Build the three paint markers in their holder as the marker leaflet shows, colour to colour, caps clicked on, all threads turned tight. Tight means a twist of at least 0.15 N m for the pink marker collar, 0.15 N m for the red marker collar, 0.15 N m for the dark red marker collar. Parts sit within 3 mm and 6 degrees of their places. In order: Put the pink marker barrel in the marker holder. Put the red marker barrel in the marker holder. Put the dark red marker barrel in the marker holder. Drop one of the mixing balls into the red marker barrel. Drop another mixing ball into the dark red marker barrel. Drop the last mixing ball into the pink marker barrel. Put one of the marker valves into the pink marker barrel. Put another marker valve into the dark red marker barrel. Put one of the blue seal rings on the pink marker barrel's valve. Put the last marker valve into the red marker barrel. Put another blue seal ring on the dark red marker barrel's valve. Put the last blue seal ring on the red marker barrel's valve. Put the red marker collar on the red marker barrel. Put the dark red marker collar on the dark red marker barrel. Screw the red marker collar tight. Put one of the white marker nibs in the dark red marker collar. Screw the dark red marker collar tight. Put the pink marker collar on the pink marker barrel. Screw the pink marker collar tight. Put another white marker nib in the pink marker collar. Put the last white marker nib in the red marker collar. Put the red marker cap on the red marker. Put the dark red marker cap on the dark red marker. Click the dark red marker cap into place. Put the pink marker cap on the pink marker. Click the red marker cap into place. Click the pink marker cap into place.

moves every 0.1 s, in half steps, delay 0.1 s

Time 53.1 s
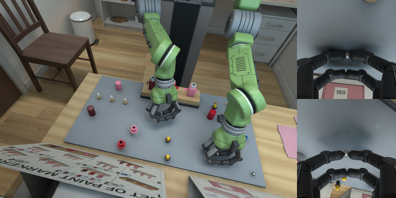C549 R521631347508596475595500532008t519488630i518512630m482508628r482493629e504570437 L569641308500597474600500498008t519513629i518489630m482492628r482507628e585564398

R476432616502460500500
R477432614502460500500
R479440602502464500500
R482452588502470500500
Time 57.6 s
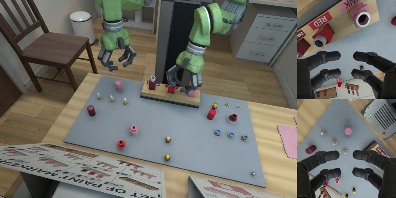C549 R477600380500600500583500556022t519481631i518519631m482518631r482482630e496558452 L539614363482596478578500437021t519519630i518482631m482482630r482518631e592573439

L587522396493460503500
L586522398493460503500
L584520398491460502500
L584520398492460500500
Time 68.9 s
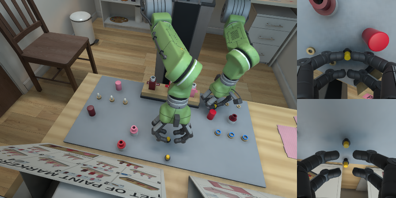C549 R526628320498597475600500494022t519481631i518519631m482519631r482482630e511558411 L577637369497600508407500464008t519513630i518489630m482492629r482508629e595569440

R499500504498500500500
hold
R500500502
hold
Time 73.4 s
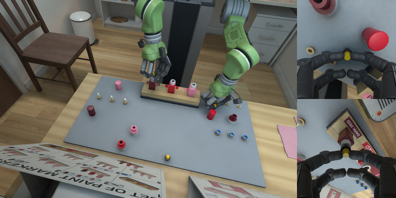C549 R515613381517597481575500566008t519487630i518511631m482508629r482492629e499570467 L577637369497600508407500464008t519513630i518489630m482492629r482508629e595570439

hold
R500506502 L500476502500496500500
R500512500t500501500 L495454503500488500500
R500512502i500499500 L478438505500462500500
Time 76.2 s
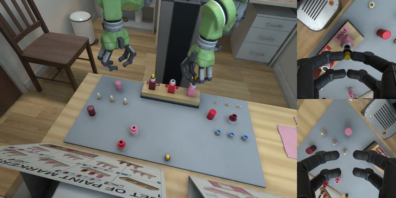C549 R477600380500600500583500556022t519481630i518519630m482519630r482482630e496559452 L549609374494600496552499414008t519513630i518489630m482492629r482508629e592571439

L500522500
L500518502
L502512502
L502504502
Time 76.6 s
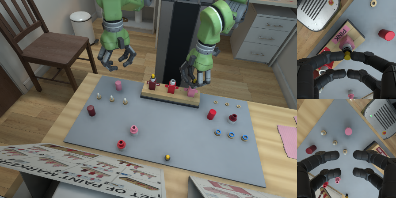C549 R477600380500600500583500556022t519481630i518519630m482519630r482482630e496559452 L549614374494600496552500414008t519513630i518489630m482492629r482508629e592572439

hold
hold
L502506502
L502512502i500502499
L502512502t500499500i500501500
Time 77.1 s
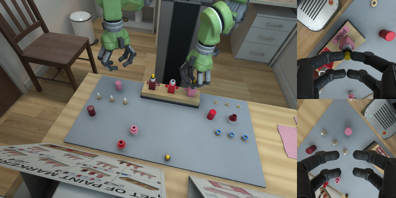C549 R477600380500600500583500556022t519481630i518519630m482519630r482482630e496559452 L549614374494600496552500414008t519513630i518489630m482492629r482508629e593572440

L500508500t500501500i500499500m500499500r500501500
Lt500502500i500499500m500498500r500502500
Lt500502500i500498500m500497500r500503500
L502498502t500503500i500497500m500497500r500503500
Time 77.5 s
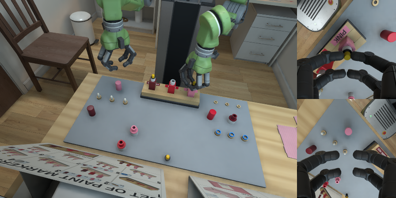C549 R477600380500600500583500556022t519481630i518519630m482519630r482482630e496559452 L549616374494600496552500414011t519514630i518488631m482491629r482509629e593573440

L502494502t500502500
L502476502t500507500i500493500m500491501r500509501
L502460500t500507500i500491500m500489501r500511501
L513462489500496502500t500505500m500490501
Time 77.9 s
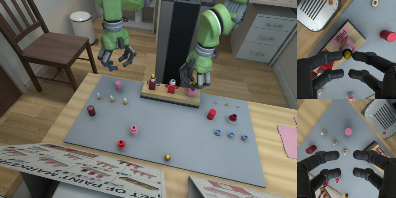C549 R477600380500600500583500556022t519481630i518519630m482519630r482482630e496559452 L549615374494600496552500414017t519518630i518484631m482488629r482513629e593572440

L526478475500492502500
L550500452500486502500
L571518432500480502500
L586532419497476503500m500499500
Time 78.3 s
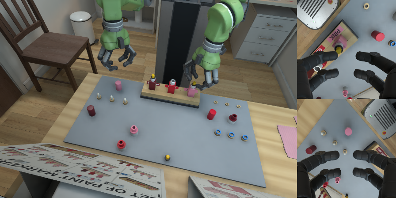C549 R477600381500600500583500556022t519481630i518519630m482519630r482482630e496559452 L554610369493600495556500417030t519523630i518477631m482478630r482522630e592571437

L589536413495474503500
L591538414495474503500
L591536414495474503500
L589536413493474503500
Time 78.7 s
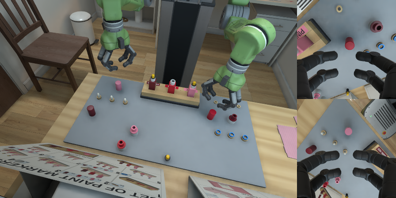C549 R477600380500600500583500556022t519481630i518519630m482519630r482482630e496559452 L572617351491599493570501428030t519523630i518477631m482477630r482522630e593572430

L589538413493474503500
L587538415493476503500
L579536421494478501500
L555534447496484501500
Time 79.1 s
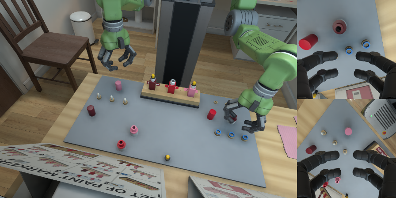C549 R477600380500600500583500556022t519481630i518519630m482519630r482482630e496559452 L590625333490599488581501442030t519523630i518477631m482477630r482522630e596571417

L531530470496490499500
L512520490
hold
hold
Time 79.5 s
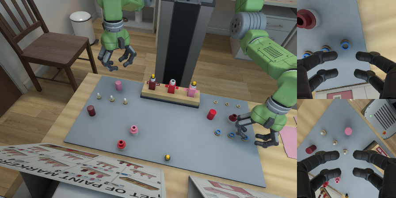C549 R477600380500600500583500556022t519481630i518519630m482519630r482482630e496559452 L598631325491599486586501448030t519523630i518477631m482477630r482522630e598570411

hold
hold
hold
R509496488498504500500
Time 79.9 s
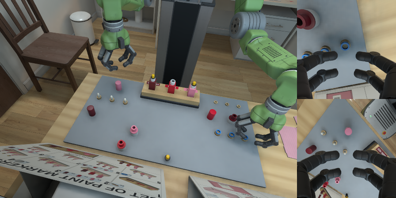C549 R477600380500600500583500556022t519481630i518519630m482519630r482482630e496559452 L598631325491599485586500448030t519523630i518477631m482477630r482522630e598570411

R519496469495508497500 L500500502
R535506444489514493500 L496516501
R548522423486520491500 L493534503t500497500i500503499m500503500r500498500
R555530408483524492500 L495536503t500491500i500509499m500508500r500492500
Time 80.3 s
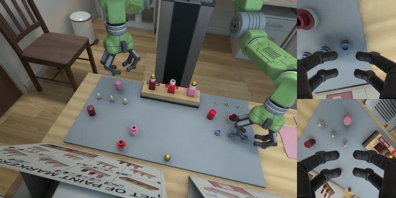C549 R482601372503600495587500550022t519481630i518519630m482519630r482482630e495561448 L597634325491599485586500448030t519523630i518477631m482477630r482522630e598570411

R561532401481524492500 L497528503t500499500i500502500m500501500r500499500
R563532399479526491500 L500514502t500499499i500503499m500502499r500497499
R563532401477526491500 Lt500499500i500503500m500503500r500497500
R563532401477526493500 Li500505500m500505500
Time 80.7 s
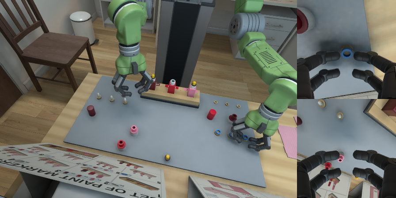C549 R495608351506598483594500534022t519481630i518519630m482519630r482482630e496566438 L597639325491599485586500448022t519519630i518481630m482481630r482519630e598571411

R563532401477526495500 Lt500497501r500496501
R563532399477526495500 Lt500496500i500504500m500504500r500496500
R563534399477524495500 Lr500497500
R563534401476524497500 Lt500500499i500502499m500501499r500499499
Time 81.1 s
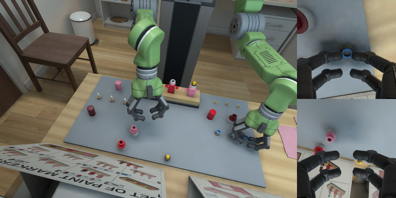C549 R508615330505595468599500516022t519481630i518519630m482519630r482482630e500567428 L597639325491598485586500448014t519515631i518486630m482486630r482514630e598571412

R563534401476526497500 Li500503498m500502499r500499499
R560532405478524497500 Lt500499499i500505498m500503499r500497499
R554530414480522500500 Li500504499
R540530441485516501500
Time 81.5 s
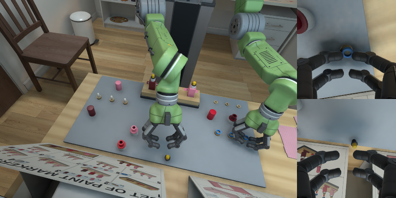C549 R520622309500589455600500499022t519481630i518519630m482519630r482482630e506562415 L597639325491599485586500448014t519516630i518486630m482488629r482512629e598571412

R523528470490508500500
R506518491
hold
hold
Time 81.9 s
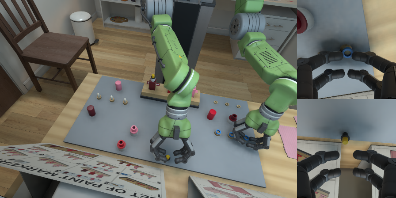C549 R524627302497587450600500494022t519481630i518519630m482519630r482482630e511557408 L597639325491599485586500448014t519516630i518487630m482490629r482510629e598571412

hold
hold
R500502502
R498520502
R498536502t500504500i500497500m500498500r500502500
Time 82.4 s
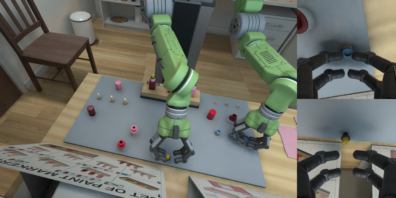C549 R524627303497586450600500494022t519481630i518519630m482519630r482482630e511557408 L597639325491599485586500448014t519516630i518487630m482490629r482510629e598571412

R496538501t500506500i500495500m500495500r500504500
R498526502
R499514504t500504500i500495500m500495500r500504500
Ri500495500m500495500r500504500
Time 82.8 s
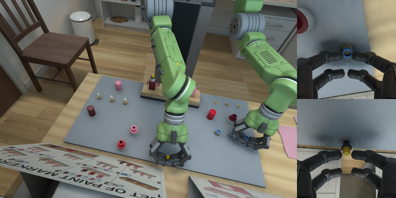C549 R524634302497587450600500494013t519486630i518515630m482515630r482485630e511555406 L597639325491599485586500448014t519516630i518487630m482490629r482510629e598571412

Rt500502500r500504500
Rt500499499i500499499m500499499r500501499
Rt500500499i500498498m500499499r500501499
R498498502t500502499i500496498m500498499r500502499
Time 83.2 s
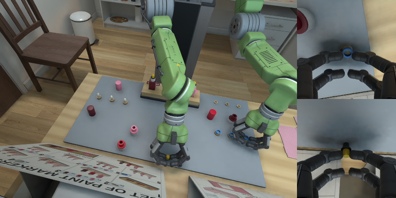C549 R524635303497586450600500494009t519487631i518513631m482511630r482488630e511555406 L597638325491599485586500448014t519516630i518487630m482490629r482510629e598571412

Ri500497499
hold
hold
Ri500497499
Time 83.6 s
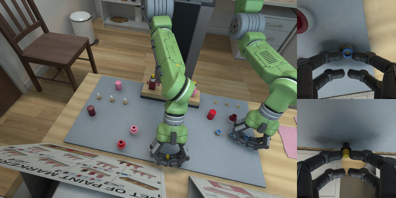C549 R524635302497587450600500494009t519487630i518512630m482509629r482490629e511555405 L597639325491599485586500448014t519516630i518487630m482490629r482510629e598571411

hold
R499496504
hold
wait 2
R498486508500502500500
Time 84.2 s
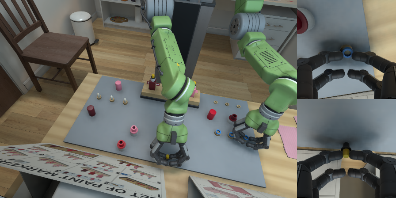C549 R524635303497586450600500494009t519487630i518512630m482509629r482490629e511555406 L597639325491599485586500448014t519516630i518487630m482490629r482510629e598571412

R500474516
R504464546500504500500
R505462577500508500500
R507458606500512500500
